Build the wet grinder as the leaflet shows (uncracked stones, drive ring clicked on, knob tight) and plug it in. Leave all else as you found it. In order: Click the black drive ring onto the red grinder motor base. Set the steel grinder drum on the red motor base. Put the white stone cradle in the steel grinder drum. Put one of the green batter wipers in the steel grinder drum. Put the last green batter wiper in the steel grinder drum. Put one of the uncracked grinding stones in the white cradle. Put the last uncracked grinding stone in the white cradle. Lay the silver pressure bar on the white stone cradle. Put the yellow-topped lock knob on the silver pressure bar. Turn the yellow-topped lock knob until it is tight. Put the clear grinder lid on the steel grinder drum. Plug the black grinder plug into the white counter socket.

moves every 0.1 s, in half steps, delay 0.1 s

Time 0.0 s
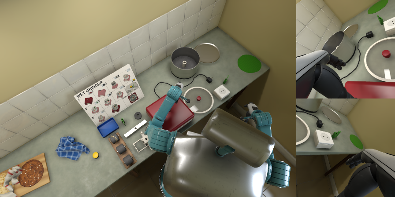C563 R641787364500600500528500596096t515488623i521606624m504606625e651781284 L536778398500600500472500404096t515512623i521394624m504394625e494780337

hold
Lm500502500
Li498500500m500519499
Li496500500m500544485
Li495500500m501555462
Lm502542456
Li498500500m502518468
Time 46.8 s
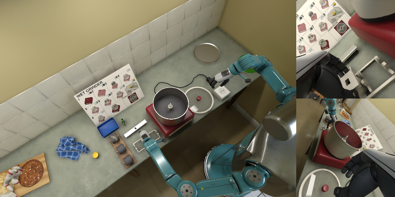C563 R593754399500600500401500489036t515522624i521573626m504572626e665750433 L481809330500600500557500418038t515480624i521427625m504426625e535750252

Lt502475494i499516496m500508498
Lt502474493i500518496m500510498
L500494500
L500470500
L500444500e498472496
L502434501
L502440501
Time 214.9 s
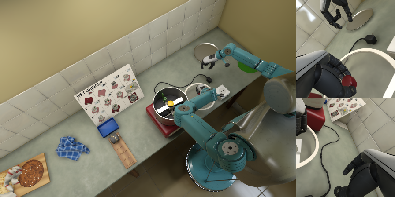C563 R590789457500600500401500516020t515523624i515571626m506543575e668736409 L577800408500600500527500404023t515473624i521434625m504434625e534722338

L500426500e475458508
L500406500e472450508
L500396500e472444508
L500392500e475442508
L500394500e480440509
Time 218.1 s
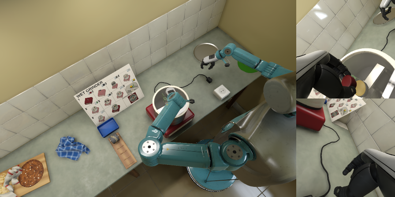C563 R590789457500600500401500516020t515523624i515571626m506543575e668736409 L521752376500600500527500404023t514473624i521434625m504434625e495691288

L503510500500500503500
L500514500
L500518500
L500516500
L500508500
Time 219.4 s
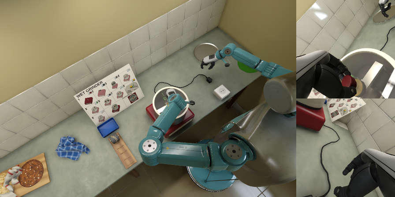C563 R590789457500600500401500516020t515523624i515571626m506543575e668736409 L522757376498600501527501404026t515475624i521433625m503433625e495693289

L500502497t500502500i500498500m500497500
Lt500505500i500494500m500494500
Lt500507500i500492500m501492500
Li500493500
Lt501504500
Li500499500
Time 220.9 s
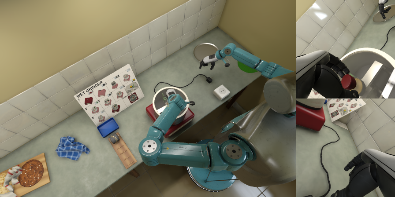C563 R590789457500600500401500516055t515504626i516592627m504555608e668736409 L522757376498600501527501404044t515483624i521424625m504424625e495694288

Rm501528502
Rm501513499
hold
hold
hold
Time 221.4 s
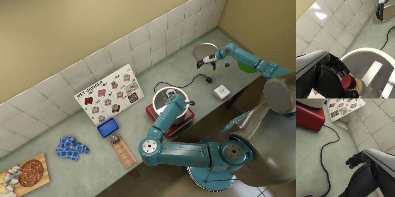C563 R590789457500600500401500516096t516488623i521606624m504606625e668736409 L522757376498600501527501404044t515483624i521424625m504424625e495694288

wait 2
R500508487512516492500t500510501i500491501m500495500 L500474500
R500516474524532483500t500516501i500485501m500489500 L500448500
R498520465532540480500t499516501i500485501m500488500 L500432500
R495520465536544478500t499513500i500488500m500488500 L500428500
R497522466539546478500t500507500i500495500m500488500 L500436500e498466496
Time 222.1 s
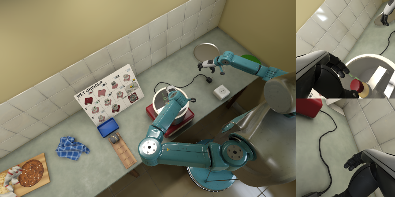C563 R591792452514598516408507539074t515504624i521590625m504595625e671740405 L522746376498600501527501404044t515483624i521424625m504424625e495690287

R495522468539546478500t500504500i500496500m500495500 L500450500e498468496
R497522466537546476500m500495500 L500472500
R497524466535546477500t500504500i500497500m500501500 L500492500500500500500
R494520472532540480500t500508500i500495500m500499500
R496514479527530483500t500499500i500499500m500498500
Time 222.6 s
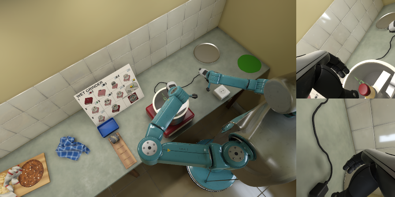C563 R591798444544583534434504575060t515511624i521584625m504587625e658749392 L522737376498600501527501404044t515483624i521424625m504424625e495684287

R499508489515516491500t500497500i500501500
R501504496505506497500
hold
R500500500
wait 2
R500500500
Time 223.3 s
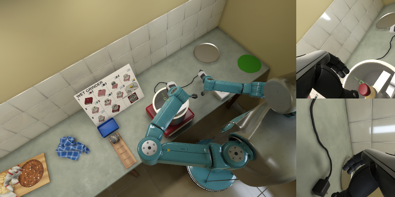C563 R591799442553577537443500582060t515510624i521584625m504585625e650750387 L522737376498600501527501404044t515483624i521424625m504424625e495684287

R498500499
hold
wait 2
R511524506
R520548511498498499500
R525554513498496499500
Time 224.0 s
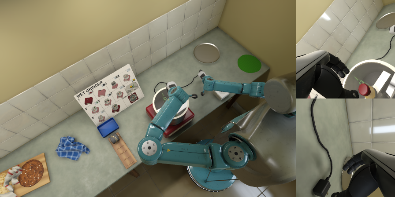C563 R591801442553577537443500582060t515509624i521584625m504585625e650750387 L522737376498600501527502404044t515483624i521424625m504424625e495684287

R523548513
R521540512
R517534511
R517530511
R517528511
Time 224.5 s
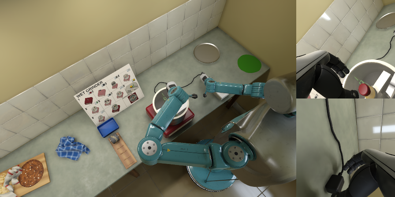C563 R597813446553576537442501581060t515509624i521584625m504584625e652751387 L522737376498600501527502404044t515483624i521424625m504424625e495684287

R511518509
hold
hold
Rt500503500i500497500m500497500
Rt500505500i500495500m500495500
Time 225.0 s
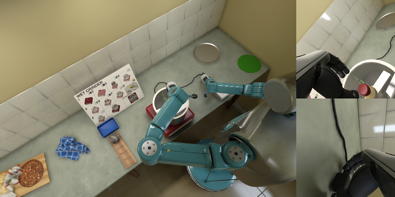C563 R599816448552577537441500581060t515509624i521584625m504584625e652751387 L522737376498600501527502404044t515483624i521424625m504424625e495684287

Rt500505500i500495500
R503502500500500500500t500505500i500495500m500495500
Rt500504500i500495500m500495500
Rt500504500i500495500
Rt500504500i500495500m501495500
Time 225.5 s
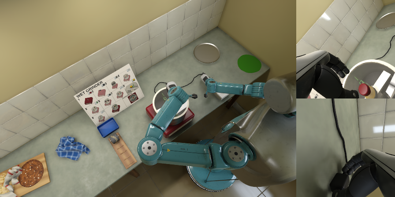C563 R599816448552577538441500581049t515516624i521577625m504582625e653751387 L522737376498600501527501404044t515483624i521424625m504424625e495684287

Rt500499500i500495500m501495500
Ri500495500m501495500
Ri500495500m500499500
Ri500495500
R501502498i500498500
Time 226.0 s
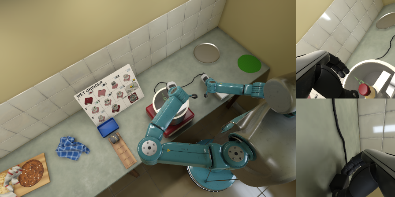C563 R599816448552576538441500581044t515515624i521569625m504580626e653751387 L522737376498600501527501404044t515483624i521424625m504424625e495684287

Rt501510499i500494498m501496499
Rt502520496i500488496m501492498
Rt502528494i499483495m501489498
Ri499483495
R499498502t503526494i499481495m500494499
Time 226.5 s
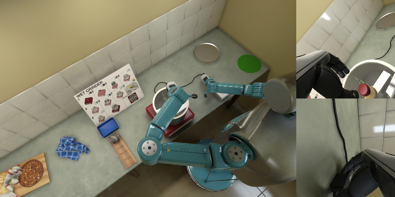C563 R600816448552576538441500581037t514519624i521568625m504573624e653751387 L522737376498600501527502404044t515483624i521424625m504424625e495684287

R499480502
R499460502
R500448500t503525493
R500448500
R500452500500500500500
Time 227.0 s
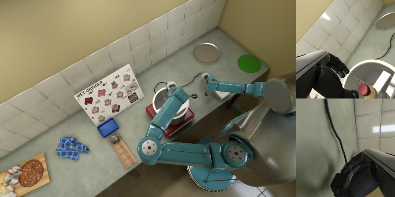C563 R600809448552577538441500581035t514520624i521569626m504571624e656751388 L522737376498600501527501404044t515483624i521424625m504424625e495684287

R500460500
R500476500
hold
hold
hold
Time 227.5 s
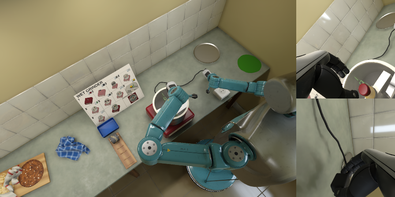C563 R600801448552577537441500581035t513521624i521569626m504571624e658751389 L522737376498600501527501404044t515483624i521424625m504424625e495684287

R510492490489500517500
R521484481476502532500e567504503
R529478477469502542500
R530476476466502545500
R531476474466502547500
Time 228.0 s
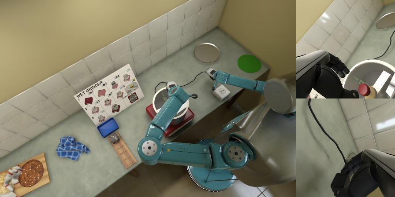C563 R603798443532592522442500581035t513521624i521569626m504571624e669752389 L522737376498600501527501404044t515483624i521424625m504424625e495684287

R533480472466502547500
R534484474465502546500t505524494
R534486474465502546500
R533490472466502547500
R534494471466502547500
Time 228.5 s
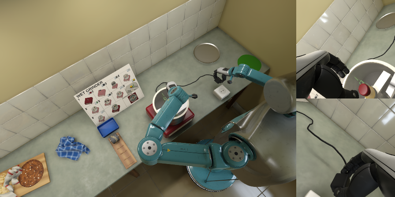C563 R610794434489599491443501582035t514521624i521569626m504571624e692749385 L522737376498600501527502404044t515483624i521424625m504424625e495684287

R534498471466502547500
R532500470466502547500
R534504468466502547500
R534506471468504546500e540480476
R528514479472504537500e513504465
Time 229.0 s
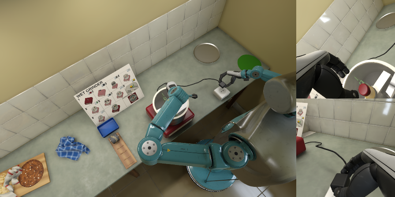C563 R618793425449578464444501583035t514521624i521570626m504571624e711741380 L522737376498600501527502404044t515483624i521424625m504424625e495684287

R517518483479502529500e494518467
R509512489489500517500
R502504494
hold
hold
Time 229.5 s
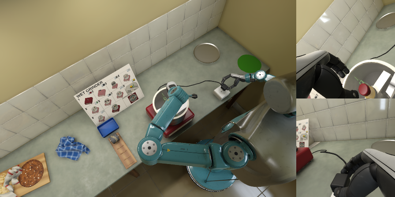C563 R621795422436563456445502583035t514521624i521570626m504571624e712742374 L522737376498600501527501404044t515483624i521424625m504424625e495684287

hold
hold
R503502500500500503500
R504506501
R503516500
R500524500
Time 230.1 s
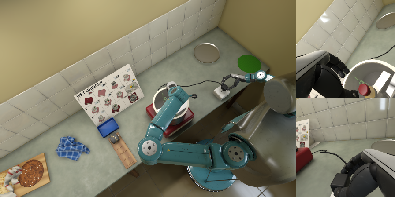C563 R621796422435562456445501583035t514521624i521570626m504571624e712743373 L522737376498600501527502404044t515483624i521424625m504424625e495684287

R500528500
R500526500
R500516500
hold
hold
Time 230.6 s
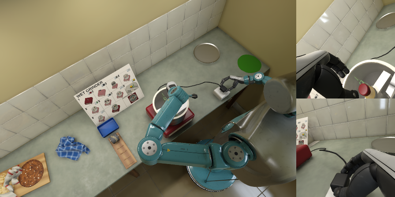C563 R621802422435562456445501583035t515521624i521570626m504571624e708746372 L522737376498600501527502404044t515483624i521424625m504424625e495684287

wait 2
R501510498t503533489i499473490m500493498
R501520498t504535488i499472489
R501522498m500492497
R503524497
R501526498
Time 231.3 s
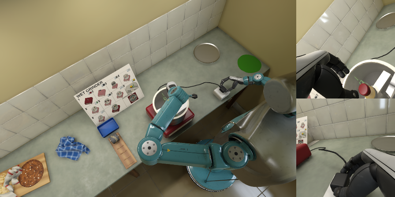C563 R621804422435562456445501583034t515521624i522569626m505570624e706747371 L522737376498600501527502404044t515483624i521424625m504424625e495684287

R503528497
R501524496
hold
hold
R501518496
hold
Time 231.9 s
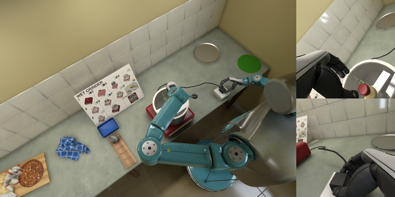C563 R621807422434562456445500583034t516520624i523569625m505570623e704748371 L522737375498600501527502404044t515483624i521424625m504424625e495684287

hold
R500518497
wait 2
R501512496
R501506496
R500500497
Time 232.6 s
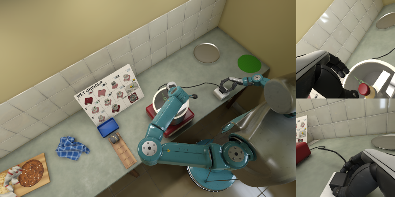C563 R621807422435562456445500583034t516520624i523568625m505570623e704748371 L522737375498600501527502404044t515483624i521424625m504424625e495684287

R500496497
R501496498
R501498498
Rt506536487i497474490m500493498
hold
hold
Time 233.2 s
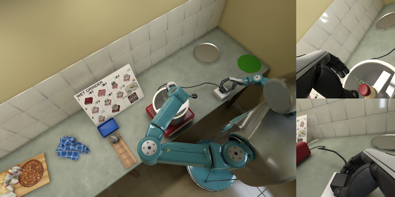C563 R621806422435562456445501583034t514521624i522569625m504570624e705748371 L522737376498600501527501404044t515483624i521424625m504424625e495684287

hold
R503480500
R503460500
R502444501
R503440503t507535488
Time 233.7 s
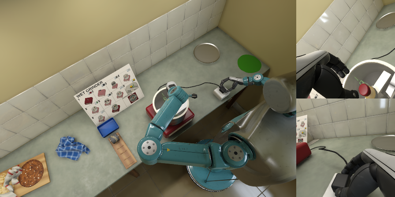C563 R621803421435563456445501583034t511521624i519569625m504571624e707747371 L522737376498600501527501404044t515483624i521424625m504424625e495684287

R502452501
R499464502
R499492502t504535487
R500516500
R500518500
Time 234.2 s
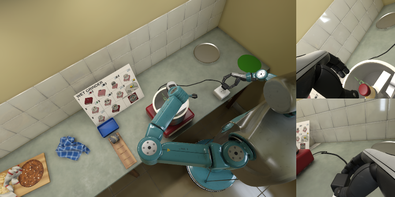C563 R621793422435563456445501583034t513521624i519569625m504570624e713742373 L522737376498600501527501404044t515483624i521424625m504424625e495684287

hold
R500500500
hold
hold
R500502500502500501500t504535487
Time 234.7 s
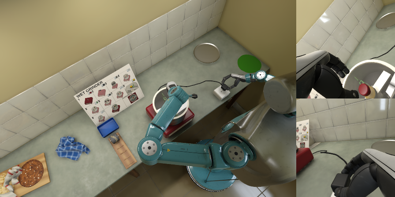C563 R621795421435562456445501583034t513521624i519569625m504570624e712743373 L522737376498600501527501404044t515483624i521424625m504424625e495684287

R500504500503500503500
R500514497
R500524497
R500528500
R500526503
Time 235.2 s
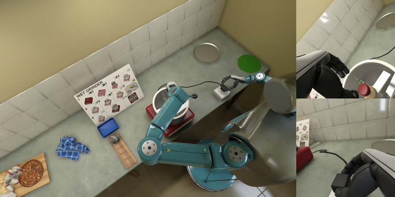C563 R621799421435562457444499583034t512521624i519569625m504571624e710745371 L522737376498600501527502404044t515483624i521424625m504424625e495684287

R500516500
hold
hold
hold
hold
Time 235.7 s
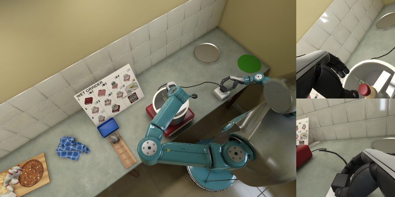C563 R621802421434562457445499583034t512521624i519569625m504571624e708747370 L522737376498600501527501404044t515483624i521424625m504424625e495684287

R501510498
R501518498
R501524498
R501526498
R501526498
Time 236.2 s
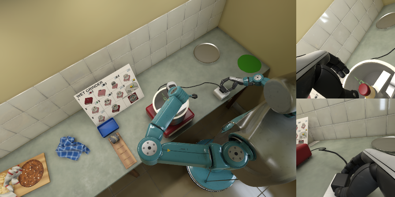C563 R621805421434562457445499583034t513521624i519569625m504571624e706748370 L522737376498600501527502404044t515483624i521424625m504424625e495684287

R503530497t502535488
R503528497t504535488
hold
hold
R501512496
R501506496
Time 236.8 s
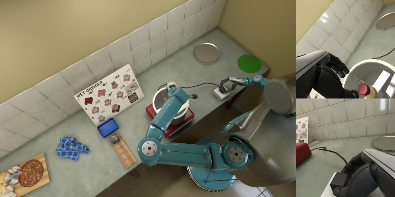C563 R621806422434561457444498583034t515521624i520569625m504570623e704749370 L522737375498600501527502404044t515483624i521424625m504424625e495684287

R501500498e511492506
R501496498
R501496498
hold
hold
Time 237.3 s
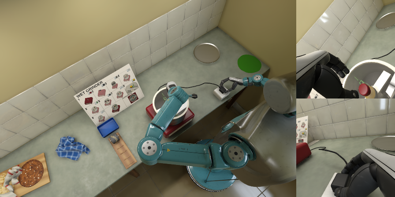C563 R621806421434562457445499583034t513521624i519569625m504571624e706748371 L522737376498600501527501404044t515483624i521424625m504424625e495684287

Rt507535488
R501500498t505527493i501479494m500494499
Rt502510499i500493499m500498500
Rt500499500i499500500m500501500
R501500498i499501500
Rt500498499i499501499m500502499
Rt500498500i500502500m500502500
Rt500494500i500505500m500506501
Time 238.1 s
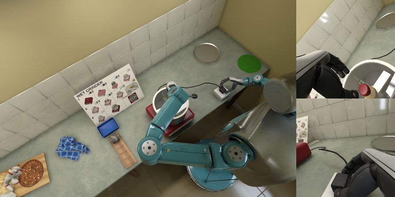C563 R621806421434562457445499583039t513519624i519572626m503573624e706748370 L522737376498600501527501404044t515483624i521424625m504424625e495684287

Rt501491500i501511500m500511501
Rt502493501
Rt502497500i502506499m501504500
hold
Rt501501500i501500500m501500501
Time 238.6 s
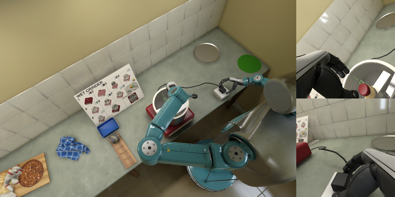C563 R621806421435562457444499583057t514510624i520583625m504582625e706748370 L522737376498600501527501404044t515483624i521424625m504424625e495684287

hold
hold
R515484510i500499500
R532468521
R537458525
R532454524
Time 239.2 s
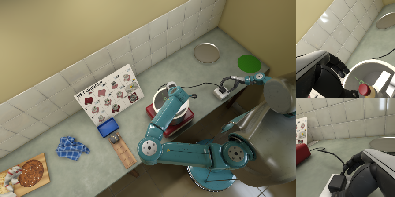C563 R625803424435562457445499583056t515511624i521582625m505582626e708746371 L522737376498600501527502404044t515483624i521424625m504424625e495684287

R526448519
R518448512
R511466506
hold
hold
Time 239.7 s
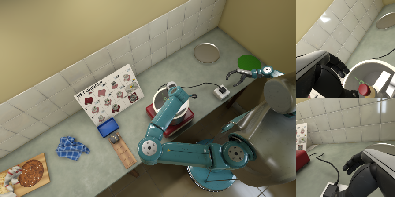C563 R631790428435562457445499583056t515511624i521582625m505582626e716739374 L522737376498600501527502404044t515483624i521424625m504424625e495684287

hold
hold
hold
hold
hold
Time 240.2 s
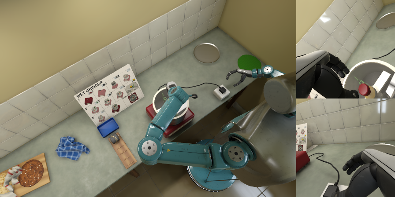C563 R631790428435562457445499583056t515511624i521582625m505582626e716739374 L522737376498600501527501404044t515483624i521424625m504424625e495684287

hold
hold
hold
hold
hold
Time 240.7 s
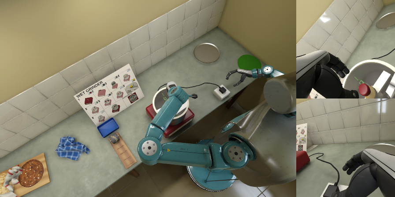C563 R631790428435562457445499583056t515511624i521582625m505582626e716739374 L522737376498600501527501404044t515483624i521424625m504424625e495684287

done
